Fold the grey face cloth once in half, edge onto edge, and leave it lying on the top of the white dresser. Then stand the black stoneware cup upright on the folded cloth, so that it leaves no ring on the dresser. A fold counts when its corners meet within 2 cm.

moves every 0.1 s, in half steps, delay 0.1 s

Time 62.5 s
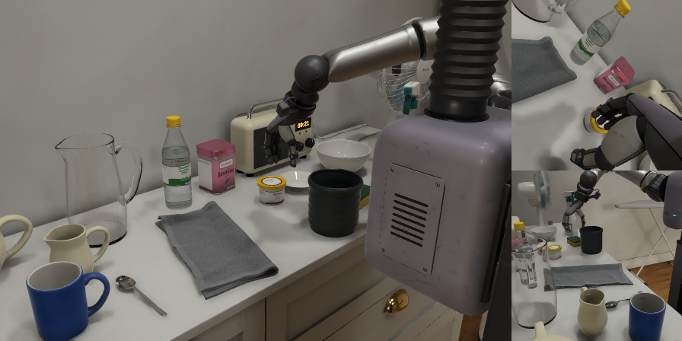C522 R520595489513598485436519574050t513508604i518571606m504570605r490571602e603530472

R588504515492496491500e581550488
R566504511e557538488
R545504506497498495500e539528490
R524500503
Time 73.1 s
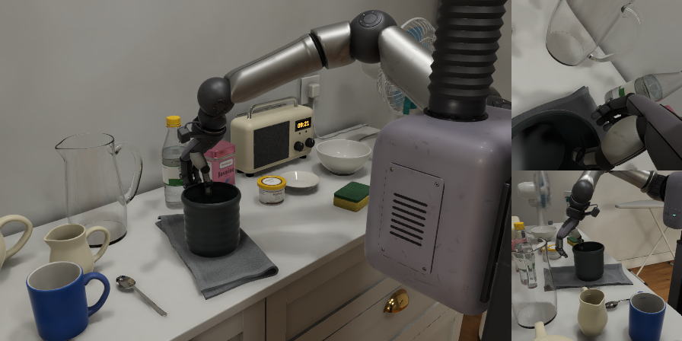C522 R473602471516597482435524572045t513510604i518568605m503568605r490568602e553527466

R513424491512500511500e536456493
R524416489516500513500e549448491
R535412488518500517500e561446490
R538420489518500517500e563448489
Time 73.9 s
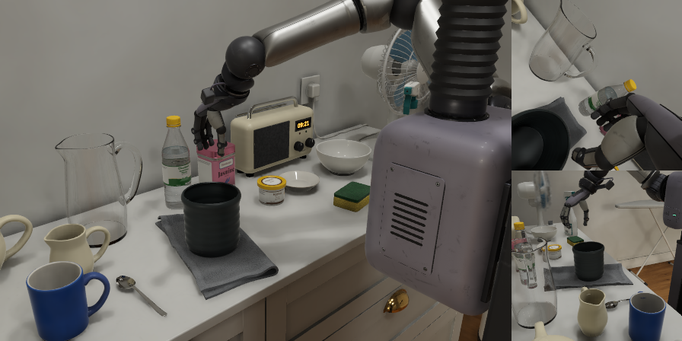C522 R480579469501600498433502574045t513510604i518568605m503568605r490568602e569513463

hold
hold
hold
hold
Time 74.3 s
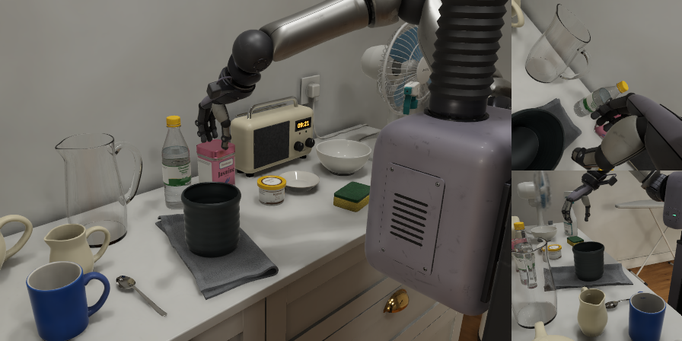C522 R481577469500600500433500574045t513510604i518568605m503568605r490568602e570512463

hold
hold
R499500498
hold
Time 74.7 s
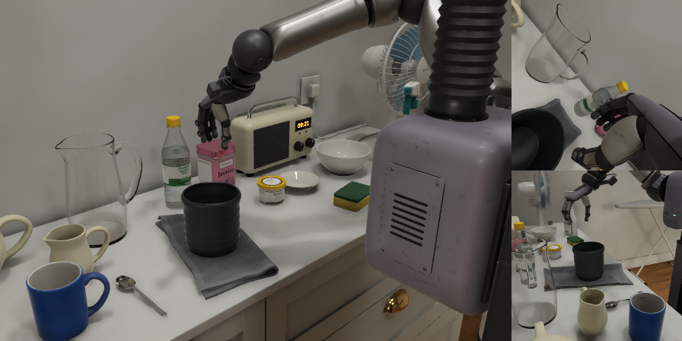C522 R481577469500600500433500574045t513510604i518568605m503568605r490568602e570512463

hold
hold
hold
hold
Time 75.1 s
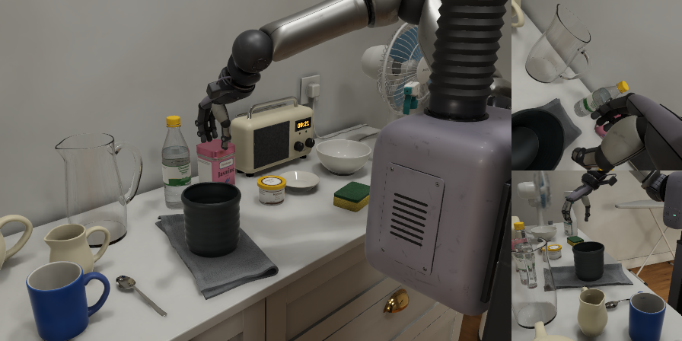C522 R481577469500600500433500574045t513510604i518568605m503568605r490568602e570512463

done
